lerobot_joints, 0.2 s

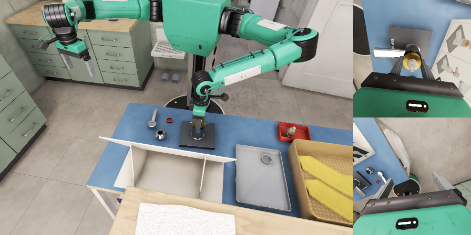R joints 102 33 -85 72 -84 105 -140, 699 -240 301, 0 0 -100, 0 -100 0, 110. L joints 106 45 -115 101 98 -75 157, 594 251 109, 0 1 -100, 97 25 0, 47. Torso joints 561. Camera 1162 432 759, -61 -31 -72, -44 90 -1
{"right_j1.pos": 102.4, "right_j2.pos": 33.3, "right_j3.pos": -84.7, "right_j4.pos": 71.8, "right_j5.pos": -83.9, "right_j6.pos": 104.7, "right_j7.pos": -140.2, "right_grip.pos": 100, "left_j1.pos": 105.9, "left_j2.pos": 45.4, "left_j3.pos": -114.8, "left_j4.pos": 101.4, "left_j5.pos": 98.1, "left_j6.pos": -75.1, "left_j7.pos": 157.2, "left_grip.pos": 43, "t1.pos": 560.6}

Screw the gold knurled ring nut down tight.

{"right_j1.pos": 102.4, "right_j2.pos": 33.4, "right_j3.pos": -84.7, "right_j4.pos": 71.9, "right_j5.pos": -83.9, "right_j6.pos": 104.6, "right_j7.pos": -140.2, "right_grip.pos": 100, "left_j1.pos": 105.7, "left_j2.pos": 45.4, "left_j3.pos": -114.8, "left_j4.pos": 101.4, "left_j5.pos": 98.0, "left_j6.pos": -74.9, "left_j7.pos": 148.3, "left_grip.pos": 30, "t1.pos": 561.5}
